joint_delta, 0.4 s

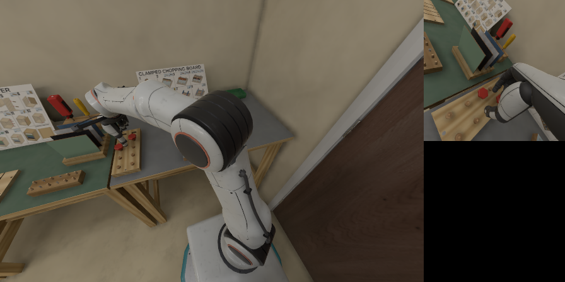R joints -35 15 92 -18 42 -1, 605 391 103, 0 -1 -100, 88 48 -1, 28, tips 21 32 177, 22 101 178, 9 62 105, -14 57 94, -30 56 85. Torso joints 369. Base. Head -19 47. Camera 17 132 595, 65 -23 -73, -33 -94 0

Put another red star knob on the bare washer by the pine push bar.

R496545464555475436499t500500500i500500500m500500500r500501499l501500499 B500500500
